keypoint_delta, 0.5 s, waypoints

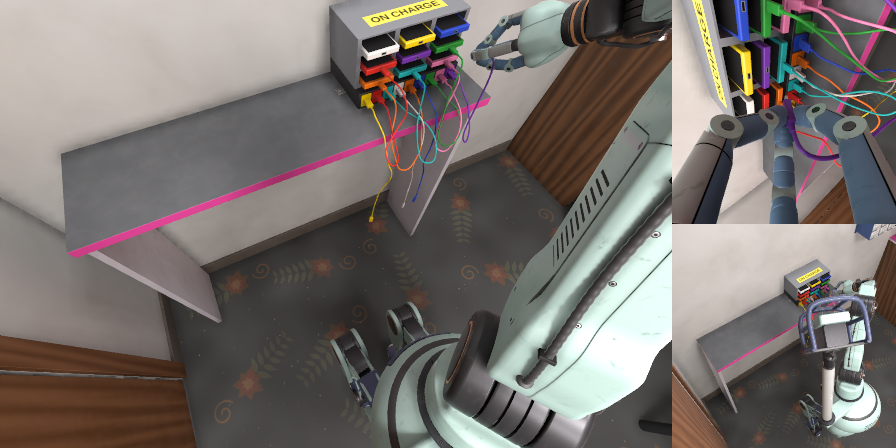R 284 360 570, -50 64 59, -9 63 -77, 3, tips 0 -4 146, 8 11 147, -10 5 147. Base. Head -25 62. Camera 1389, 0 88 47, 100 0 0

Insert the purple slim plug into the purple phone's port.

R452594500480401536475404555t500516490i488483490m504495497 B500500500 E501499
